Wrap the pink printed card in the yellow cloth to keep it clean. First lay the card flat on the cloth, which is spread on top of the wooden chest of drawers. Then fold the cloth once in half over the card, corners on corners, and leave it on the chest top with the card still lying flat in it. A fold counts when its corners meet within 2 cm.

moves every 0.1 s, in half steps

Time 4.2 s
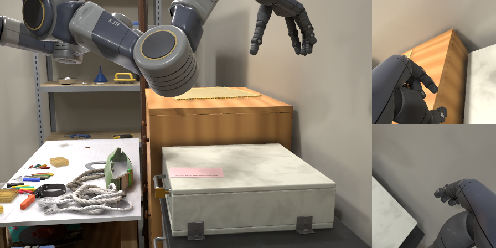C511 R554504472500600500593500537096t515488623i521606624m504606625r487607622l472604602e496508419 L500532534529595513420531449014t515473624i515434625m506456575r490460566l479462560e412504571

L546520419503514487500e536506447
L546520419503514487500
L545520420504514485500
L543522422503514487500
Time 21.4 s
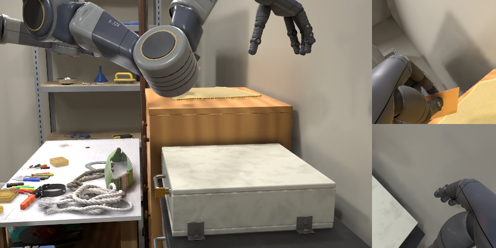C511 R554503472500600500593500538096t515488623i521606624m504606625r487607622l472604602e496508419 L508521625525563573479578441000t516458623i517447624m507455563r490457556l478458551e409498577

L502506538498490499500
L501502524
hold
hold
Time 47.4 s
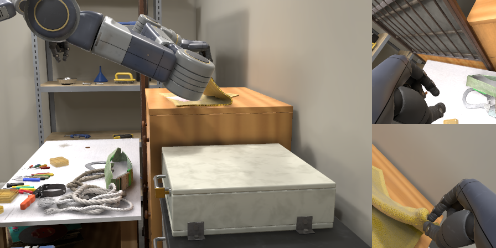C511 R519523563544587522575451544000t518540623i516556624m506545562r490543556l478542551e506518469 L386514639508599512446514417004t515467624i516440625m506457575r490460566l479461560e301493578

R456540482500482487500e490524461
R457540483501482486500e490520461
R458538481503482487500e489522460
R463536482503484490500e488520464
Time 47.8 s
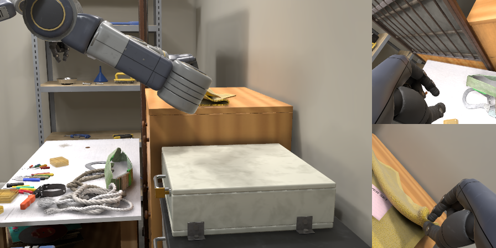C511 R508532559550581531561442554000t518541623i516556624m506545562r490543556l478542551e503524460 L386514639508599512446514417004t515467624i516440625m506457575r490460566l479461560e301493578

R472526487502488491500
R482516490502492494500
R491508495
R497502497
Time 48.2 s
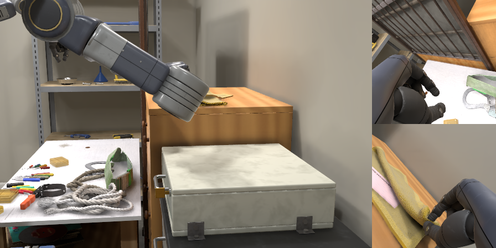C511 R504536557552578535554438557000t518541623i516556624m506545562r490543556l478542551e502526456 L386514639508599512446514417004t515467624i516440625m506457575r490460566l479461560e301493578

hold
hold
R500500497
R498508496500504500500
R495516496500506500500
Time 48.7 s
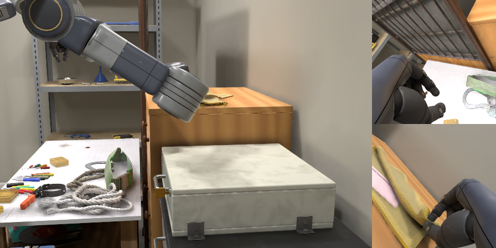C511 R504537557552578535555438557000t518541623i516556624m506545562r490543556l478542551e501526456 L386514639508599512446514417004t515467624i516440625m506457575r490460566l479461560e301493578

R493524496500508500500
R493526496500510500500t499515494
R495518496t498511496i502486495m500500502r500499502l500499501
R498506499t497499500i500498499m500499504r500498507l501499503
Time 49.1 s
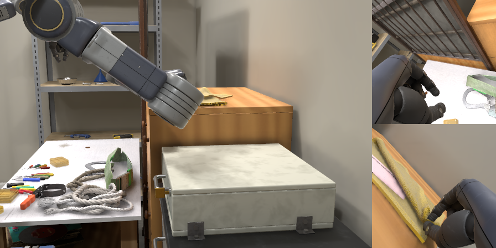C511 R502542557554578532558439553000t518540623i516556625m506545563r490542556l478541551e499530459 L386514639508599512446514417004t515467624i516440625m506457575r490460566l479461560e301493578

R503500500t497492502i499505501m500499509r500498506l501498507
R504496501t497490502i499507501m500499506l501499505
Rt497486501i499511500r500500502
R503496500t498490501i500504500m500500502r500500502l500500502
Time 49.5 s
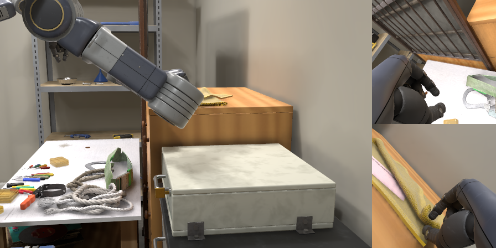C511 R503542558554578532558439553003t516535624i515562625m506543570r490540562l479540557e499530459 L386514639508599512446514417004t515467624i516440625m506457575r490460566l479461560e301493578

R501494498t498485500i500506500m500500502
R498492493t499485500m500500502r500500502l500500502
R487484484t499486500m500500502r500500502e505492504
R479474478m500500502
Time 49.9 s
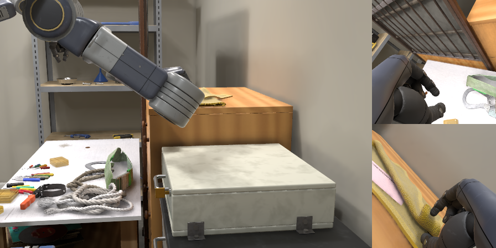C511 R502539557554578531558439553020t514521624i515569625m506543573r490540565l479540559e500529459 L386514639508599512446514417004t515467624i516440625m506457575r490460566l479461560e301493578

R479462478t500497501i500499500l500499501
R483454486500502500500t501511499i500492498m500500499r500500499l500500499
R483460512500504503500t502521497i502485496m500500497r500500497l500500497
R483470540499504507500t501503500i500504500m500500501r500500501l501500500
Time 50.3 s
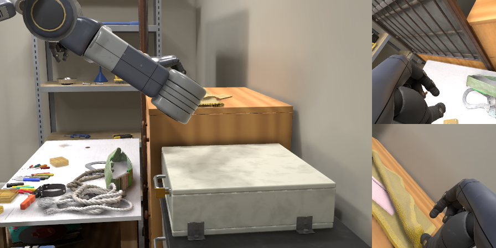C511 R498531555553579531560439553010t515527623i516561624m506543572r490540564l478539558e500528465 L386514639508599512446514417004t515467624i516440625m506457575r490460566l479461560e301493578

R481486567498506512500t500496501e492490592
R477498588500508516500t500491502i499512502l500500502e485486604
R474504595502508517500t500496501i499505501l500500501e475488603
R474506592504508517500e468488596
